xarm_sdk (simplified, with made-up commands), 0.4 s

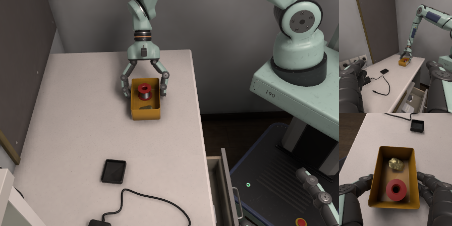R 404 -537 44, 44 44 -79, 71 -71 0, 100, tips 0 -63 177, 15 59 178, -15 60 178. L 589 35 284, -12 -99 -7, -99 13 -4, 152, tips 0 92 177, 15 -91 178, -15 -91 178. Camera 924 49 883, -47 -42 -78, -67 74 0
right.set_servo_cartesian([403.7, -537.2, 44.2, -179.9, -38.0, 44.8])
right.set_gripper_position(556)
right.move_thumb(0.0, -62.6, 176.6)
right.move_index(15.2, 59.4, 178.2)
right.move_middle(-15.2, 59.5, 178.3)
left.set_servo_cartesian([589.1, 34.5, 283.9, -151.5, -85.4, -125.7])
left.set_gripper_position(850)
left.move_thumb(0.0, 92.1, 176.5)
left.move_index(15.2, -90.6, 178.0)
left.move_middle(-15.2, -90.6, 178.0)

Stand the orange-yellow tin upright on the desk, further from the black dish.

right.set_servo_cartesian([403.8, -537.2, 44.2, -179.9, -38.0, 44.8])
right.set_gripper_position(605)
right.move_thumb(0.0, -66.1, 176.6)
right.move_index(15.2, 64.5, 178.2)
right.move_middle(-15.2, 64.6, 178.2)
left.set_servo_cartesian([589.0, 34.7, 284.2, -151.4, -85.4, -125.8])
